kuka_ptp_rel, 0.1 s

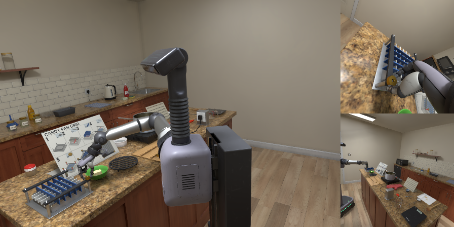R joints 144 82 28 102 -82 -44 -5, 493 -341 91, 0 0 -100, 94 34 0, 13, tips 13 20 105, 13 54 105, 5 37 60, -8 35 54. Torso joints 825. Base. Camera 132 734 657, -7 -96 -26, -99 9 -8

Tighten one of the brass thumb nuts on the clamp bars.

PTP_REL {A1 -0.01, A2 0.01, A3 0.00, A4 -0.04, A5 0.05, A6 0.01, A7 -0.07}
GRIP(18.2)
SET_thumb({thumb_x -4.3, thumb_y 1.3, thumb_z 0.0})
SET_index({index_x 4.1, index_y 0.4, index_z 0.1})
